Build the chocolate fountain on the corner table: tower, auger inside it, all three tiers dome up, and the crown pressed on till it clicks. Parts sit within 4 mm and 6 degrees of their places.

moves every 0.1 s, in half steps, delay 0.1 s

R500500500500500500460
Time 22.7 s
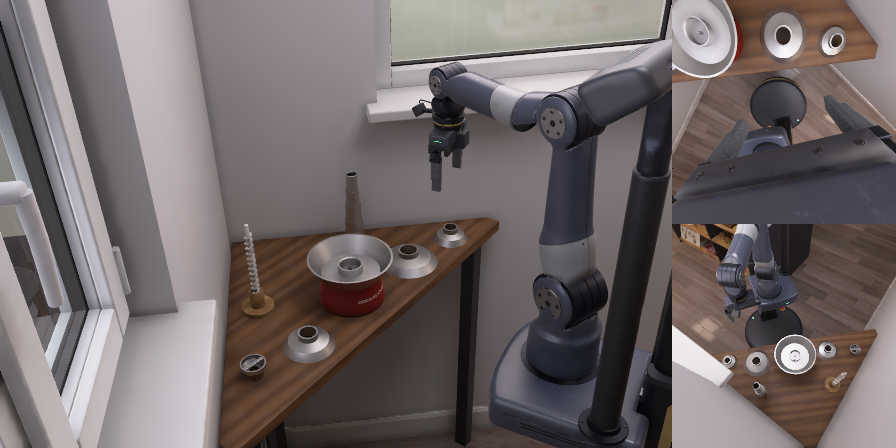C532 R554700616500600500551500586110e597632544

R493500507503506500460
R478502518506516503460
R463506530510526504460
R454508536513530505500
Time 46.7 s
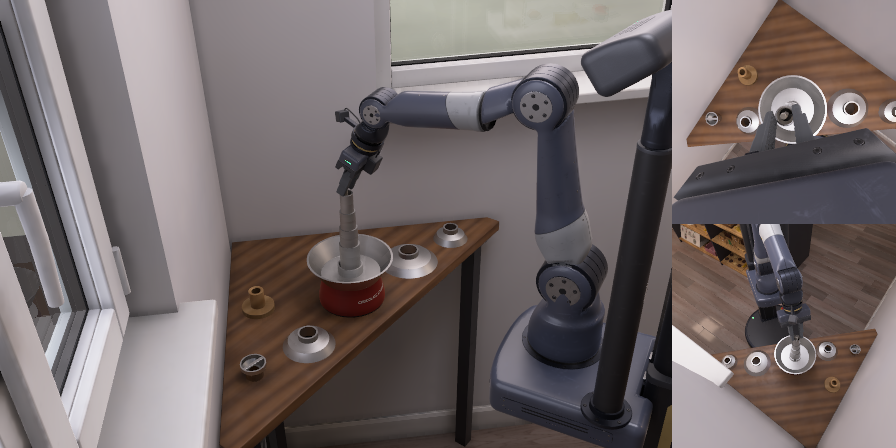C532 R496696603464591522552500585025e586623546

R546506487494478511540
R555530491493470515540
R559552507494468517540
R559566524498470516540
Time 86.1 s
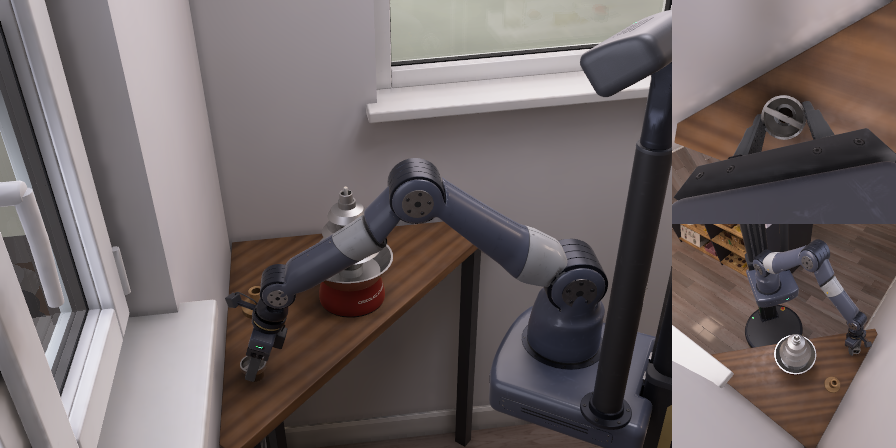C532 R440766541466594504512500599054e528661536

R503498500500500500490
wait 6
R503480503
R506460506
R515436516500502500500
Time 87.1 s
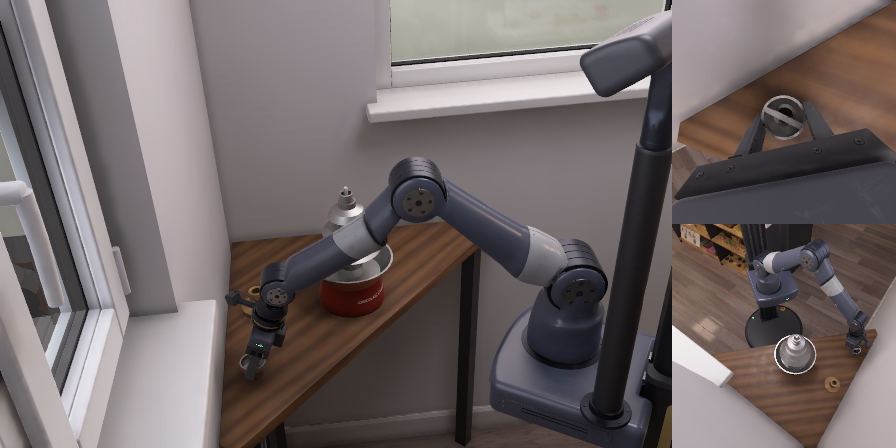C532 R440763541466594504512500599054e529659536

R523420527500504500500
R534410539500504500500
R541414546500504500500
R545418551500506500500
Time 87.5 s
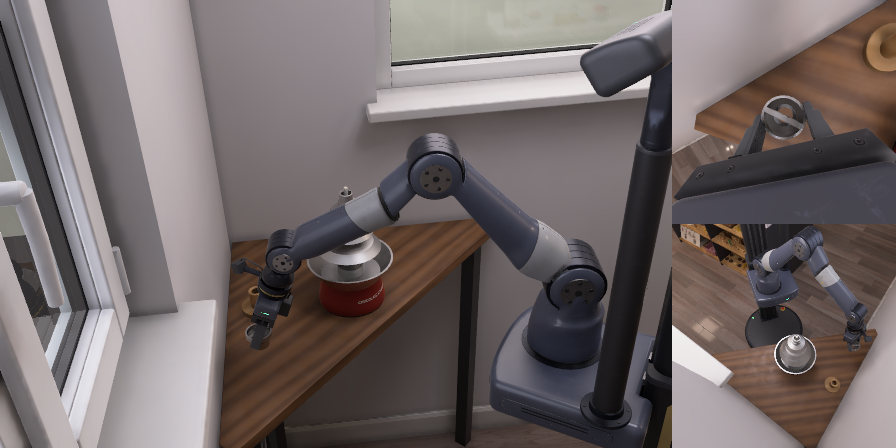C532 R447745549466594505514500599054e540647539

R550418555500506500500
R550418555500506500500
R550420555500506500500
R548420553500506500500
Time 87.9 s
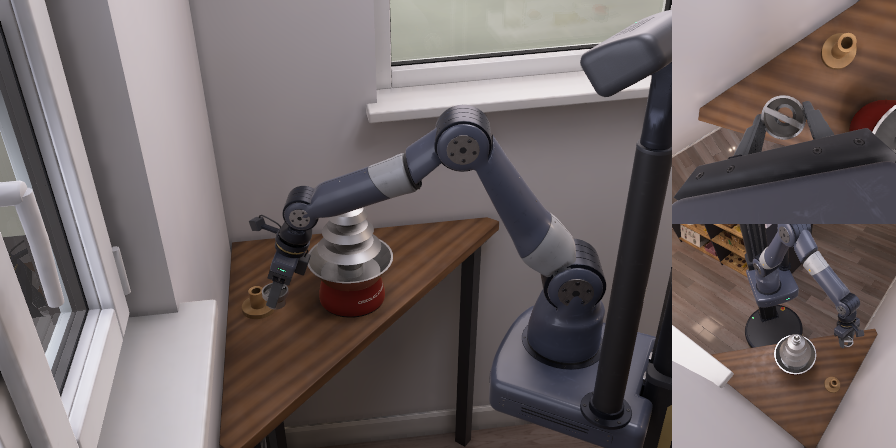C532 R457727560466594506519500598054e553637543

R548420553500508500500
R548418553501508499500
R548420553501506499500
R548420556500508500500
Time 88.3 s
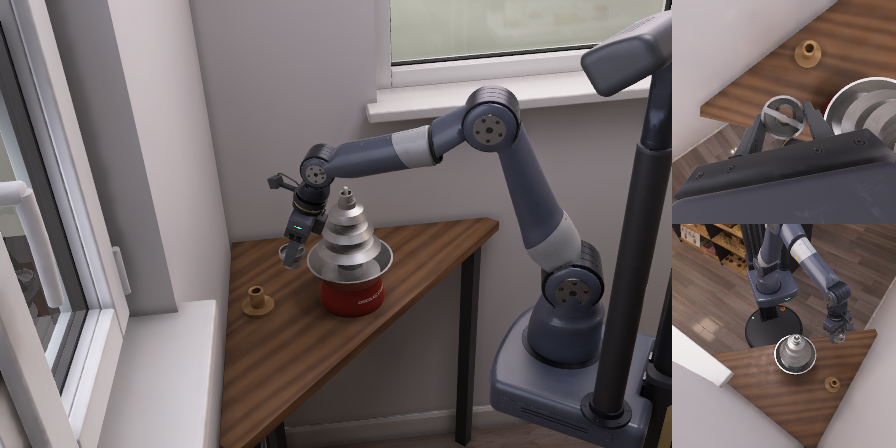C532 R467710572467594508524500597054e565630545

R550422558500508500500
R552424558500508500500
R554426559500508500500
R558436564500508500500
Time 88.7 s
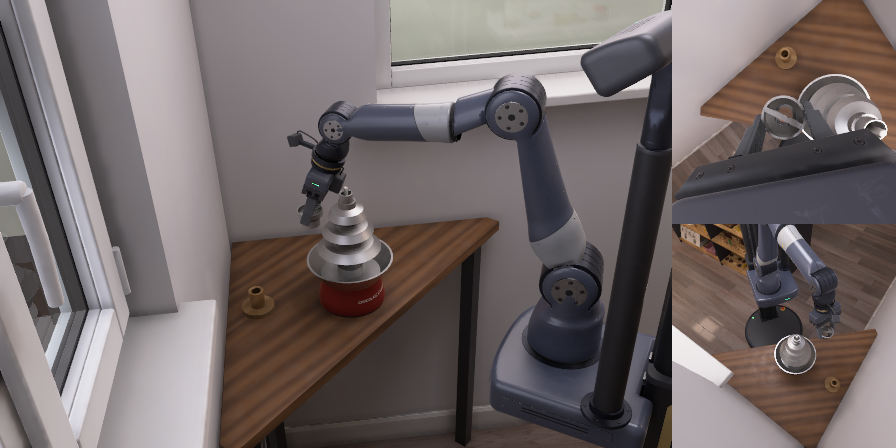C532 R479694584467594510530500595054e575626546

R562448568500508500500
R563466569501508499500
R559484568501508499500
R545498551500508500500
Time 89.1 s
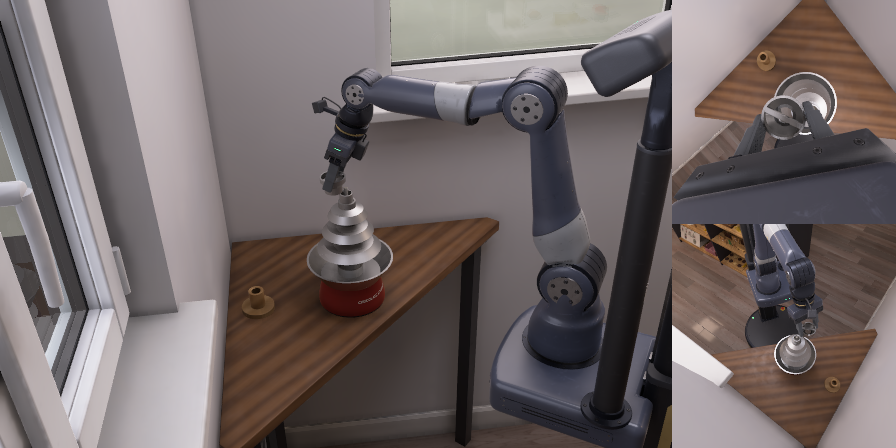C532 R492686599468594512535500594054e582624547

R532506533
R515504516
hold
R500500500
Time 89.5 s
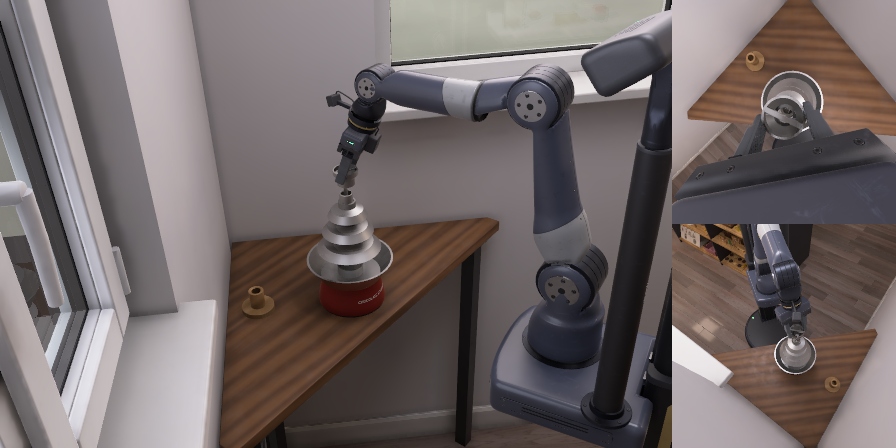C532 R496687603468594513537500593054e584624548

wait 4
R501500499
hold
hold
hold
R500514500
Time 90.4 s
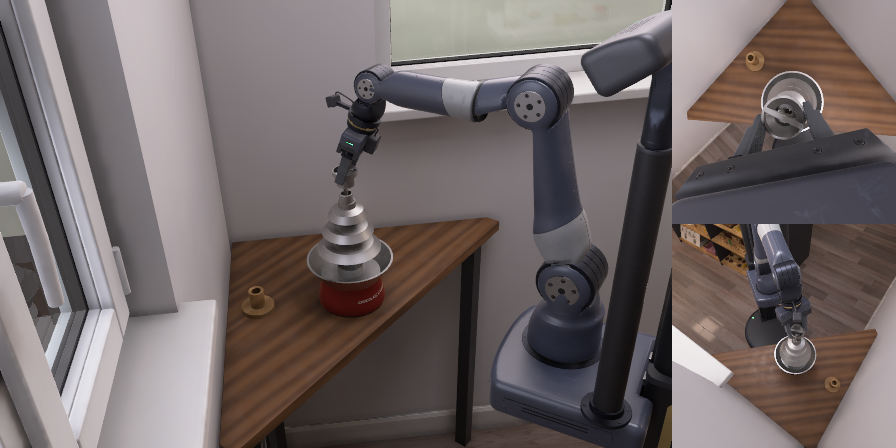C532 R495687603468594513537500593054e583624548

R501528501
R501530501
R503522500503500500500
R501520499
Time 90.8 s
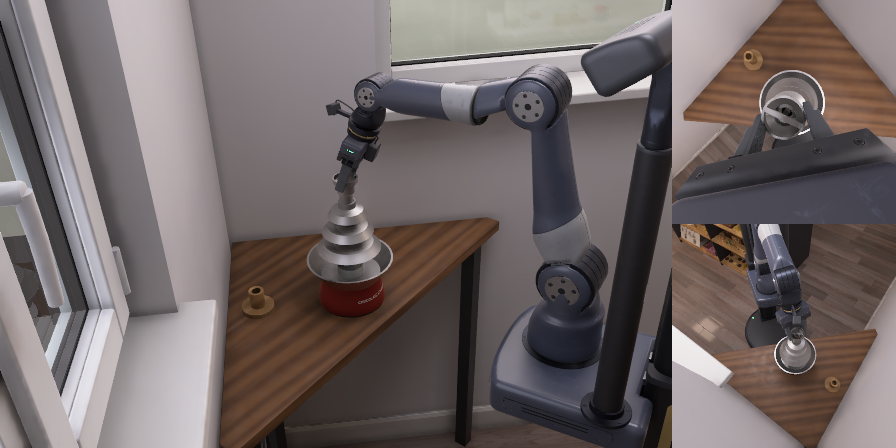C532 R495693603468594513537500593054e583624548

R501520499500500500500
R501520501
R500516503499500499500
R500522500
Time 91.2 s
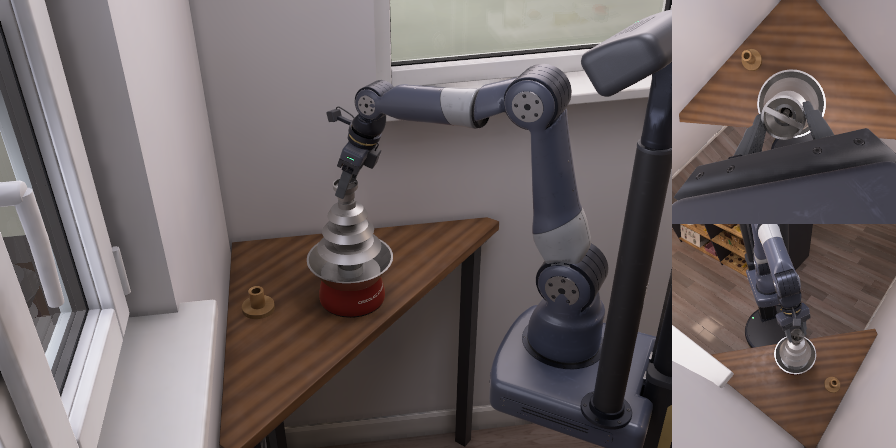C532 R495695604468594514537500593054e582624549

R500528500499500496500
R500528500
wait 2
R500532500
R499536499
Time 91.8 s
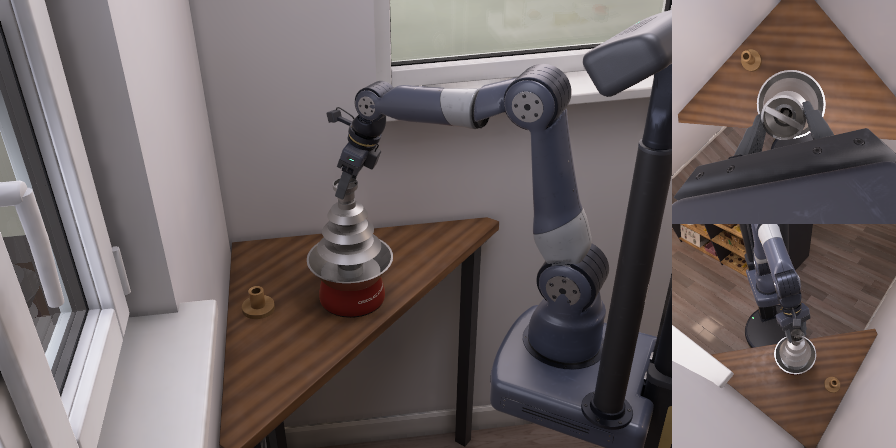C532 R495696604468594514537499593053e582624549

R499536499
R499536499
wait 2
R500526500
R501516499496500496500
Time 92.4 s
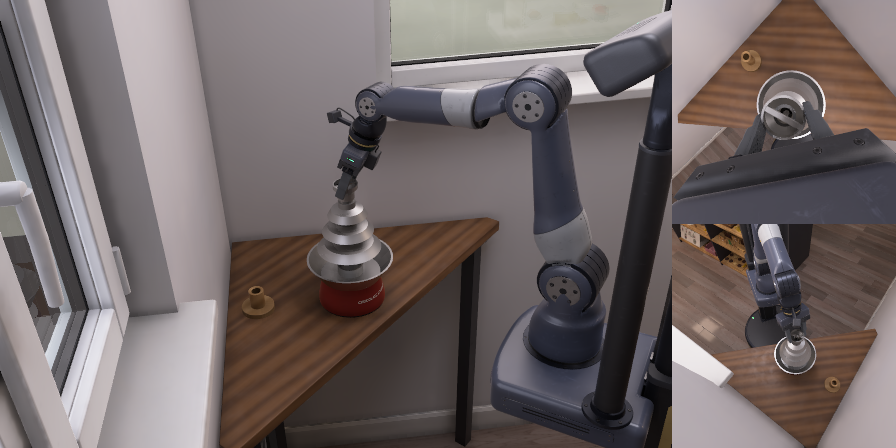C532 R495696604467593514537499593053e582625549

R503506497497500497500
R503498497
hold
hold
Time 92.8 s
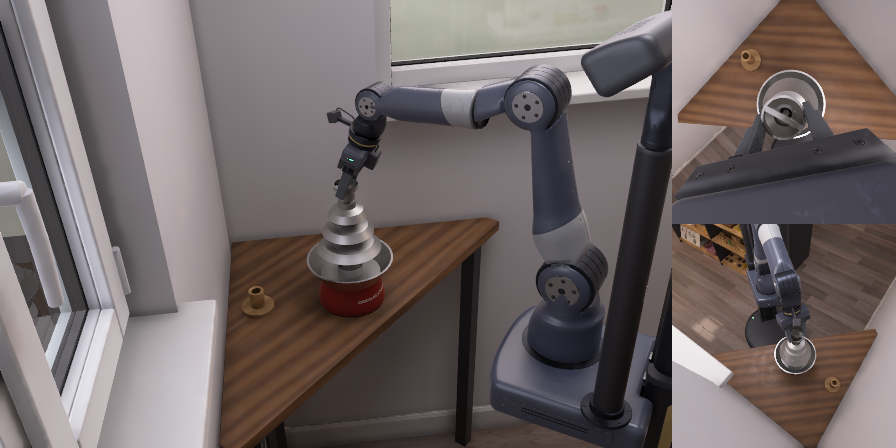C532 R495696603468594514537499593053e582625549

hold
hold
R501500499500500500527
hold
hold
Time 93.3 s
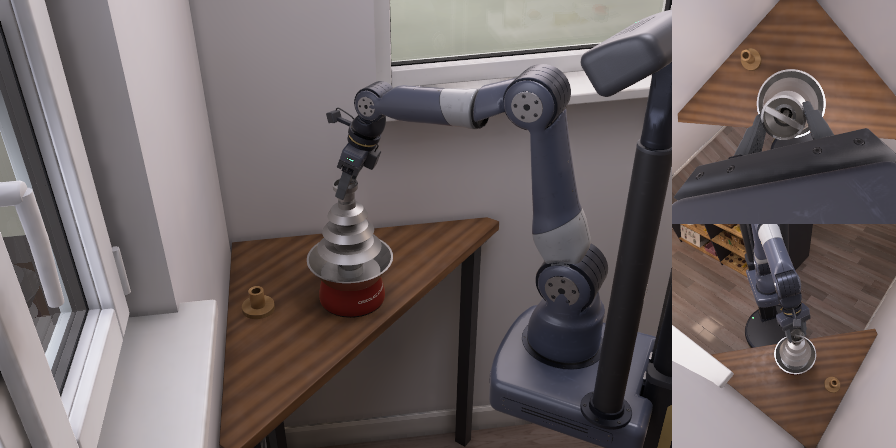C532 R495696603468594514537499593059e582624548

hold
hold
R503500500
R503498500
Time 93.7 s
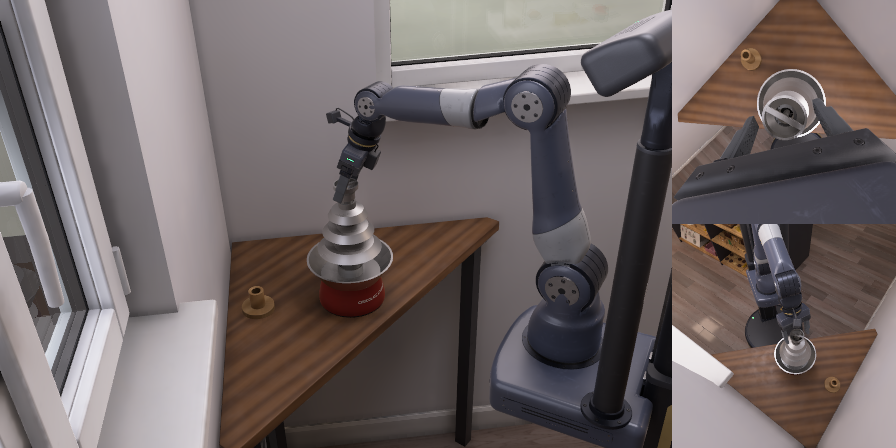C532 R495696603468594514537499593080e582624549

R506486500
R509468497
R514442495
R516420493499498499500
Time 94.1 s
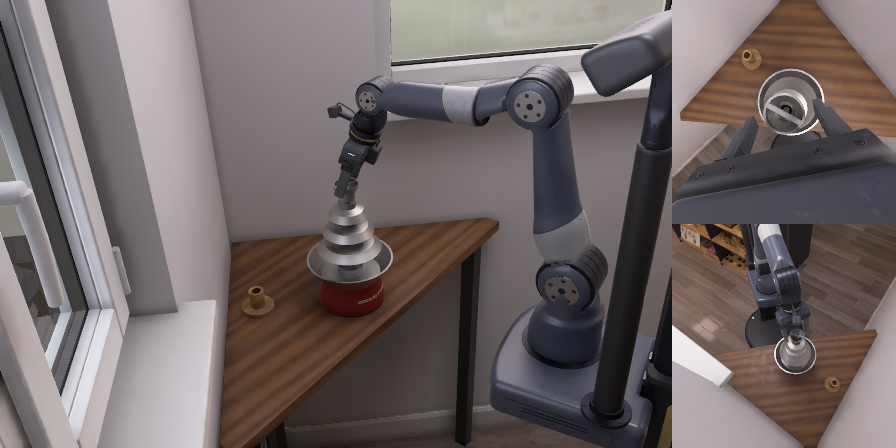C532 R497689603468594514537499593080e585624547

R520408492
R527408491
R539434485
R547466483
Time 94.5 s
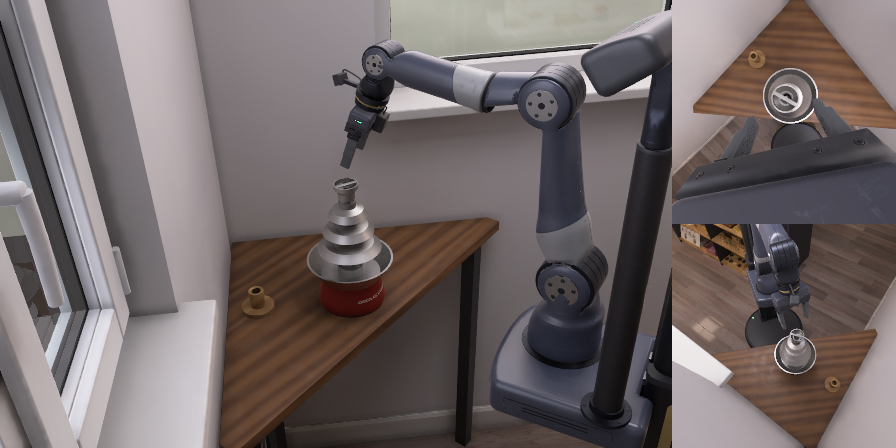C532 R502671600469594513537499593080e590622544

R539498485500502500500
R523516492
R509516497
hold
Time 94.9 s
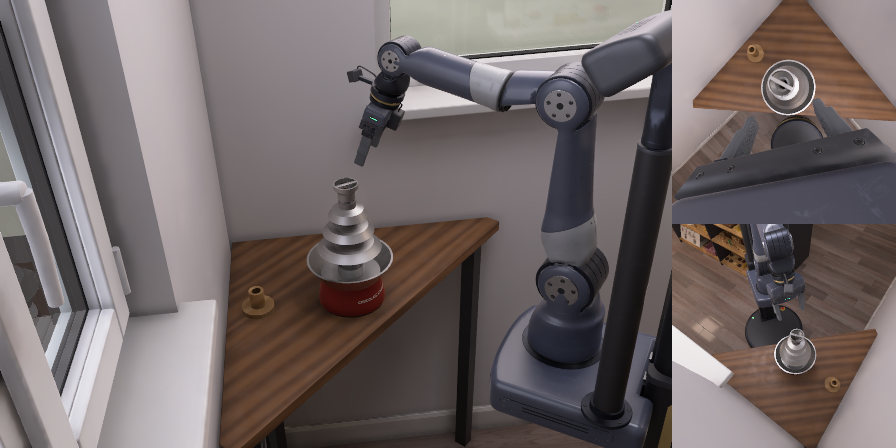C532 R508673598469594513537499593080e595622541

hold
R501500501501500501500
hold
hold
R500500500
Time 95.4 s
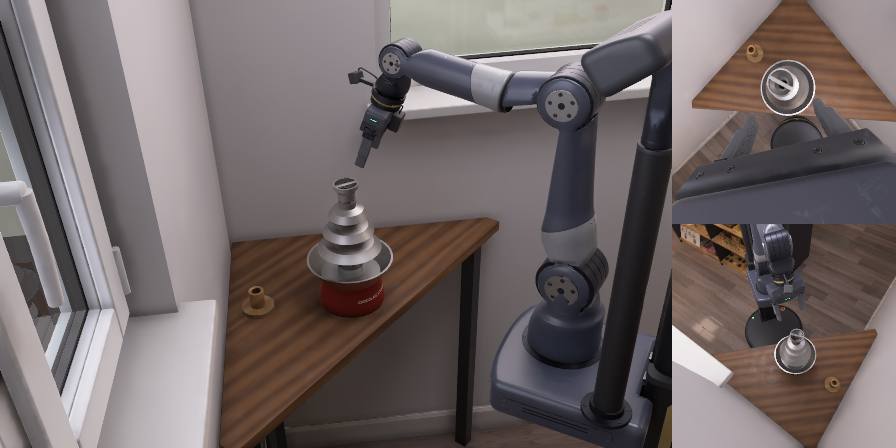C532 R508673598468594514537499593080e595621541

hold
hold
hold
hold
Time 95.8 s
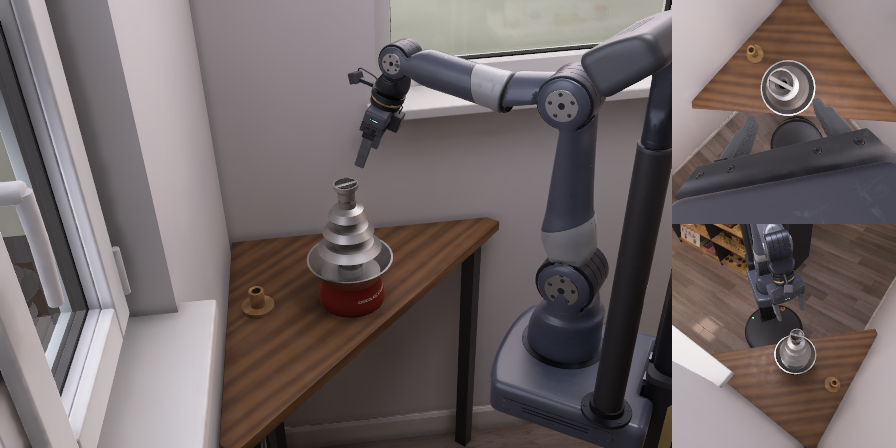C532 R508673598468594514537499593080e595621541

hold
hold
hold
hold
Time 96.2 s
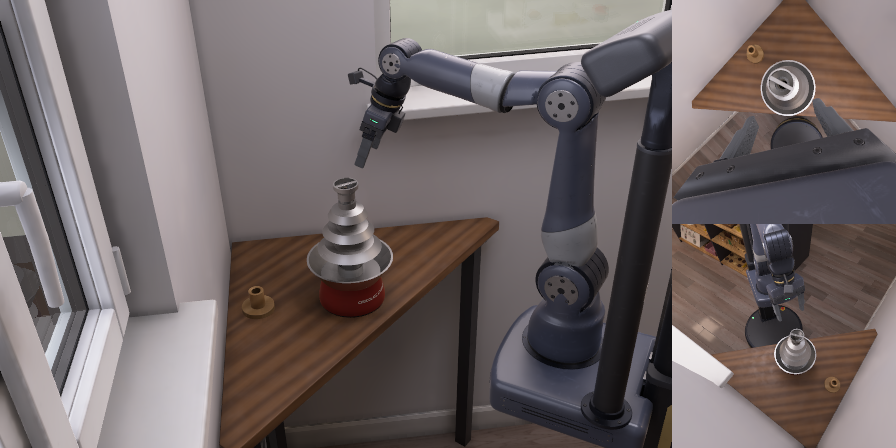C532 R508673598468594514537499593080e595621541

done
